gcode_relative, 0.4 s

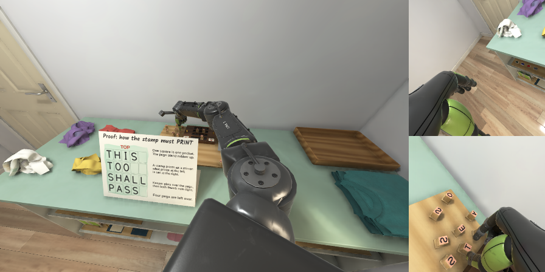R 575 -636 66, 0 0 -100, 68 -73 -1, 11, tips 15 29 124, 15 65 126, 7 43 74, -10 40 66, -21 39 60. L 525 268 374, 0 0 -100, -100 0 0, 96, tips 15 12 123, 21 -106 124, 4 -106 125, -13 -107 122, -28 -104 102. Base. Head -60 40. Camera 66 -75 617, 38 -66 -65, -87 -50 0

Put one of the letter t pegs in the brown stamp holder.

T1 G91 G1 X1.2 Y0.2 Z-20.3 A0.0 B0.0 C0.0 S12.8
